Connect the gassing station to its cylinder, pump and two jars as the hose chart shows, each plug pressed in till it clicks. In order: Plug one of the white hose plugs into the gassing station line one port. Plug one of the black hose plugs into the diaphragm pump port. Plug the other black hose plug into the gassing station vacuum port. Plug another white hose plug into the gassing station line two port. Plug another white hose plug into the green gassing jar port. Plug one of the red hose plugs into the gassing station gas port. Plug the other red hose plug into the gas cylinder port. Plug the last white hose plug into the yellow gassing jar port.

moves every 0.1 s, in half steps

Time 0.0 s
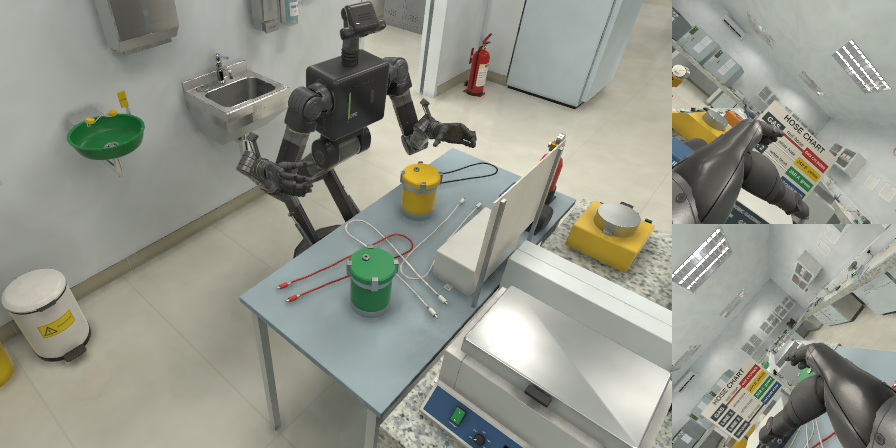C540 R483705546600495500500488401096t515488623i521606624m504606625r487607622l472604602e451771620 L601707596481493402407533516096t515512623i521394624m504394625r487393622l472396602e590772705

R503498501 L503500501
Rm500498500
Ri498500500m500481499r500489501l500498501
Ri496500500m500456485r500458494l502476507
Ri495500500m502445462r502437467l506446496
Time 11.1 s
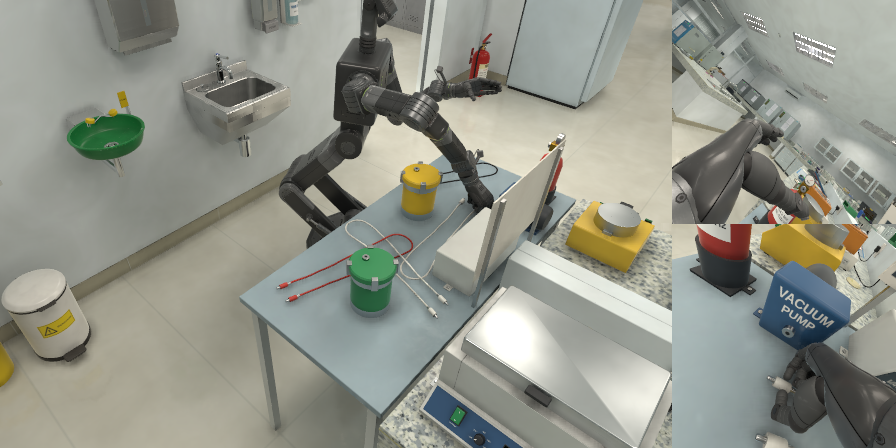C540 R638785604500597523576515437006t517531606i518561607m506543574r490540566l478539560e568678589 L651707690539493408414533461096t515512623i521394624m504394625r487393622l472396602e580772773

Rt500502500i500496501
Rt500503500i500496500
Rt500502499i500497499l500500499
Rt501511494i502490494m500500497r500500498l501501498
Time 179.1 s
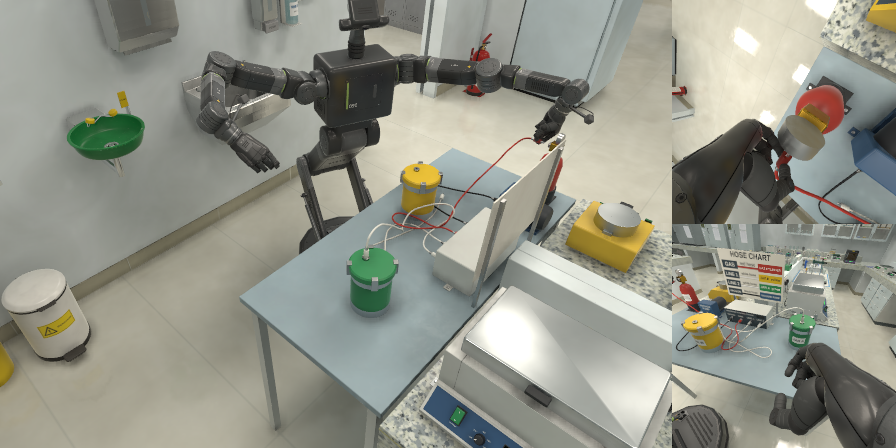C540 R454707561538585536569500427015t518526607i517568608m506544575r490540566l479539559e407663635 L685730632428568488447435446002t517466606i518442609m507454563r490456555l478458550e645684673

hold
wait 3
Le489512481
L501498502e490512480
hold
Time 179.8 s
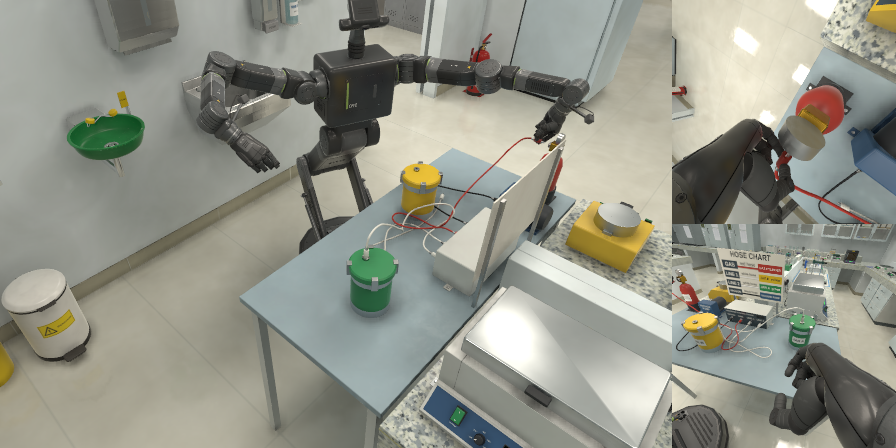C540 R454707561538585536569500427015t518526607i517568608m506544575r490540566l479539559e407663635 L685730632428568488447434446002t517466606i518442609m507455563r490456555l478458550e644685672

hold
hold
hold
hold
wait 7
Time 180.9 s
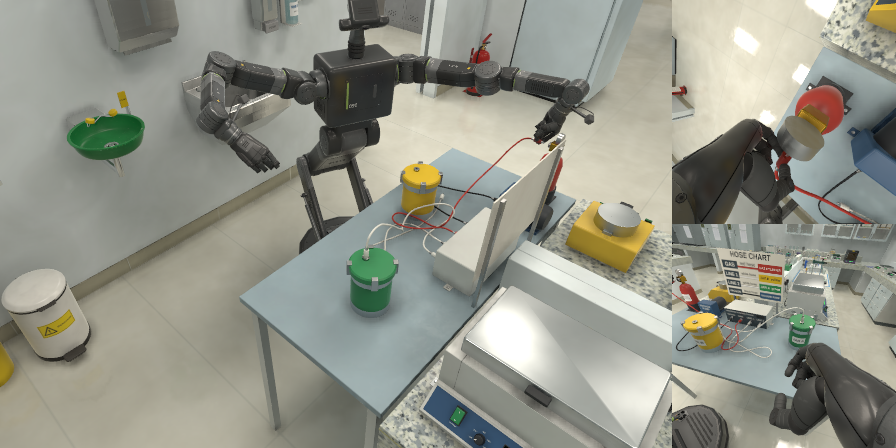C540 R454707561538585537569500427015t518526607i517568608m506544575r490540566l479539559e407663635 L685730632428568488447435446002t517466606i518442609m507455563r490456555l478458550e644686671

L499498509501500497500
Re500500500 L490500514500498496500e542456585
L484498521498498494500t502480487i505521484
L482500521498498494500
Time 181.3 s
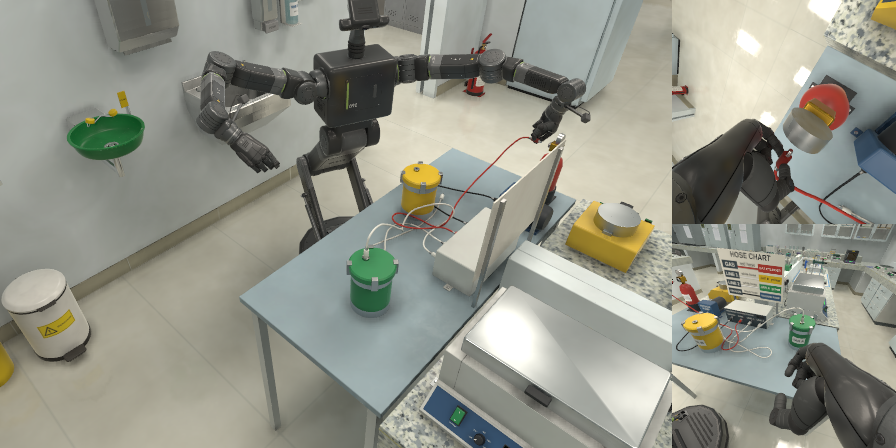C540 R454707561538585536569500428015t518526607i517568608m506544575r490540566l479539559e407663635 L683730634430571487445436446002t517465606i518442609m507454563r490456555l478458550e649679684

L482504521496498484500
L479514523495496474500
L477524524494494466500
L482532520493492464500e516506579
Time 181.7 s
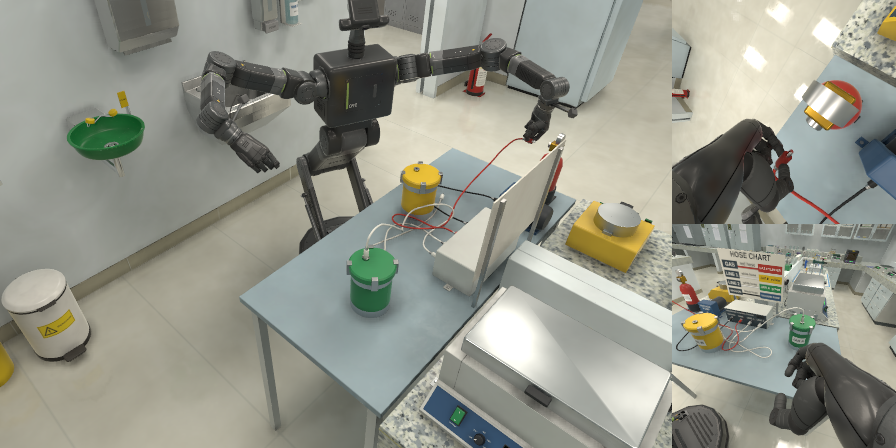C540 R454707561538585537569500428015t518526607i517568608m506544575r490540566l479539559e407663635 L680734638445582483436446445001t516465606i518442609m507454563r490456555l478458550e654675701

L487540516493492464500e514520565
L490544512493494464500t502485491i504518488e512530555
L493544509493494464500t501490494i503514491m500500499l500500499e509528541
L494546507495492463500t501493496i502511493e505520530
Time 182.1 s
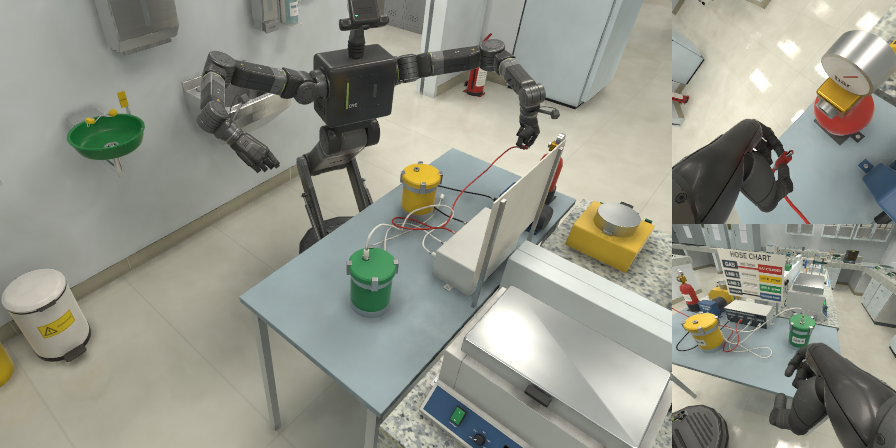C540 R454707561538585536569500427015t518526607i517568608m506544575r490540566l479539559e407663635 L679744640469592477427461444001t515465606i518442609m507454562r490456555l478458550e656680713

L496548506493492464500l500501500e504518522
L496550506492494462500l500500501e504524518
L496550506492494462500e504526511
L496552508495492463500e504526500
